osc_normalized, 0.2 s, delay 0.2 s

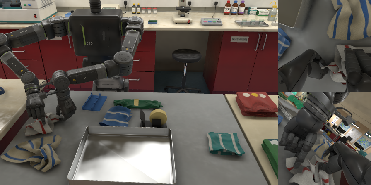R 543 -181 849, 36 19 -91, 81 43 41, 12, tips 15 28 125, 15 66 126, 6 44 74, -10 40 66, -22 39 60. L 473 -132 821, -34 -54 -77, -41 -65 64, 0, tips 16 -40 123, 17 -54 124, 7 -45 63, -10 -43 56, -22 -42 51. Base. Camera 1402 302 1520, -86 -4 -51, -4 100 0

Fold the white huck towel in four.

[0.007, 0.003, 0.004, 0.000, 0.000, 0.000, 0.88, 0.000, 0.023, -0.009, 0.000, -0.020, -0.009, 0.000, 0.000, 0.000, 0.000, 0.000, 0.000, 0.000, 0.000, 0.000, 0.000, 0.000, 0.000, 0.000, 0.000, 0.000, 1.00, 0.000, 0.000, 0.000, 0.000, 0.000, 0.000, 0.000, 0.000, 0.000, 0.000, 0.000, 0.000, 0.000, 0.000, 0.000, 0.000, 0.000, 0.000]
